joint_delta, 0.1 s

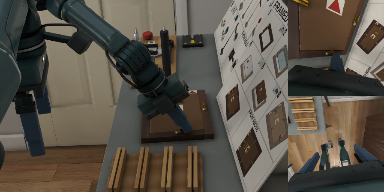R joints 97 35 -81 123 -78 98 -91, 339 -96 1054, 0 0 -100, 0 -100 0, 110. L joints 82 36 -108 83 -122 47 148, 607 192 835, 50 -5 -86, 86 -11 50, 0. Torso joints 408. Base. Camera 461 -725 1415, 5 88 -47, 99 -11 -9

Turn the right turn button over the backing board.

L503521495516499496497500 B500500500
